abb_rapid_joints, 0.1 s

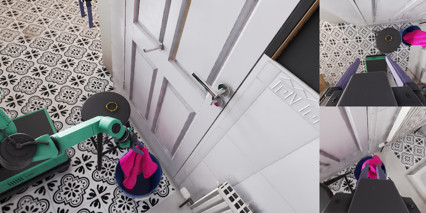R joints 23 70 -41 88 39 -52 63, 525 -524 593, 47 -34 -82, -58 -81 0, 22. L joints 123 -8 -109 32 127 -106 39, 540 27 923, 0 0 -100, 0 -100 0, 80. Torso joints 510. Camera 271 -812 1457, 44 42 -80, 82 -56 15
T_ROB_R: MoveAbsJ [22.6,70.1,-41.2,87.6,39.2,-51.8,62.6], vmax, fine, tool0;
T_ROB_R: g_MoveTo 22.3;
T_ROB_L: MoveAbsJ [123.1,-7.9,-109.1,31.8,127.0,-106.2,39.4], vmax, fine, tool0;
T_ROB_L: g_MoveTo 80.0;
Set_torso [510.4];

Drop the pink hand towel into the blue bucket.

T_ROB_R: MoveAbsJ [22.7,70.0,-41.2,87.4,39.4,-51.8,62.4], vmax, fine, tool0;
T_ROB_R: g_MoveTo 47.6;
T_ROB_L: MoveAbsJ [123.1,-7.9,-109.1,31.7,127.0,-106.2,39.3], vmax, fine, tool0;
